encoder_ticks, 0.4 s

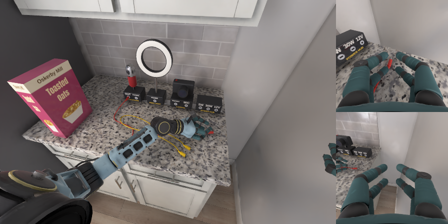R joints -11 35 22 139 -128 58 -97, 497 -283 222, 89 31 -32, 35 -93 7, 18, tips 19 -17 131, 19 17 131, -19 17 131, -19 -17 131. L joints 17 26 -25 99 63 -40 52, 579 63 60, 61 -70 -37, -77 -64 -6, 15, tips 18 16 131, 19 -16 131, -19 -15 131, -19 15 131. Torso joints 763. Base. Camera 127 35 554, 66 32 -68, 43 -90 0
1923,2443,2302,3624,597,2705,943,18,19,-17,131,19,17,131,-19,17,131,-19,-17,131,2237,2339,1759,3170,2764,1595,2636,15,18,16,131,19,-16,131,-19,-15,131,-19,15,131,763,0,0,2048

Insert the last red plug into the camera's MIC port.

1922,2443,2303,3626,598,2705,943,18,19,-17,131,19,17,131,-19,17,131,-19,-17,131,2383,2289,1726,2921,2997,1479,2381,15,18,15,131,19,-15,131,-19,-15,131,-19,16,131,763,0,0,2048
